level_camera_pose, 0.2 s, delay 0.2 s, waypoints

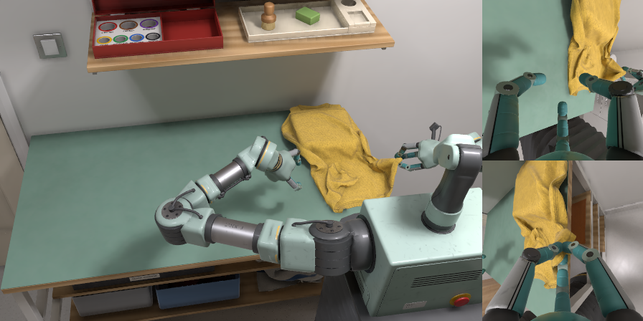R 530 1120 1156, -59 64 48, 58 76 -29, 0, tips 0 -7 147, 6 2 148, -9 5 148. L 163 1075 1037, 44 78 45, 47 -62 63, 60, tips 0 38 146, 33 -19 146, -33 -19 147. Base. Camera 1993, 1 70 71, 100 -1 0
R633780539441564548558576471000t500500500i500500500m500500500 L541769509544578545547438563060t500500500i500500500m500500500 B500500500

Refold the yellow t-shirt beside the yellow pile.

R628778538444566549562573472038t500527481i468482470m535480469 L541769509543578545547438562060i501500500
